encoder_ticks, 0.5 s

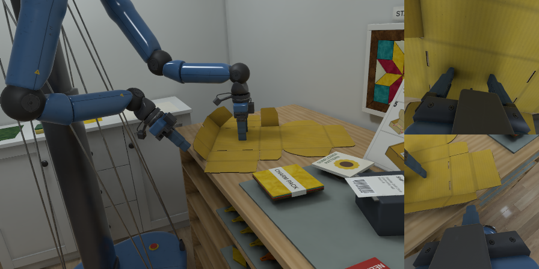R joints -45 -35 119 -39 -65 70, 316 -156 48, 65 -16 -74, -23 -97 0, 0. L joints -25 25 62 0 -87 12, 529 0 15, 0 0 -100, -23 -97 0, 80. Torso joints 780. Base. Camera 373 -1106 419, 0 94 -33, 99 -4 -10
1533,1649,3397,1600,1314,2844,0,1758,2331,2754,2049,1059,2189,80,780,0,0,2048

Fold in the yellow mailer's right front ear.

1707,1757,3366,1690,1356,2629,0,1760,2338,2713,2050,1091,2187,80,779,0,0,2048
